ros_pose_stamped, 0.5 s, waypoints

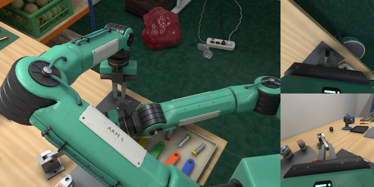R 341 501 50, -15 98 -14, 99 15 1, 12. L 526 381 16, -22 4 -98, -18 -98 0, 14. Camera -81 383 740, 64 -7 -77, -12 -99 0
right_pose: {position: {x: 0.3408, y: 0.5012, z: 0.0499}, orientation: {x: -0.489, y: -0.575, z: -0.429, w: 0.496}}
right_gripper: {position: 0.0119}
left_pose: {position: {x: 0.5265, y: 0.3810, z: 0.0159}, orientation: {x: -0.990, y: 0.089, z: 0.110, w: 0.012}}
left_gripper: {position: 0.0142}

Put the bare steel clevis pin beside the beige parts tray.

right_pose: {position: {x: 0.3413, y: 0.5017, z: 0.0499}, orientation: {x: -0.490, y: -0.574, z: -0.429, w: 0.496}}
right_gripper: {position: 0.0087}
left_pose: {position: {x: 0.5274, y: 0.3808, z: 0.0156}, orientation: {x: -0.990, y: 0.089, z: 0.112, w: 0.012}}
left_gripper: {position: 0.0262}
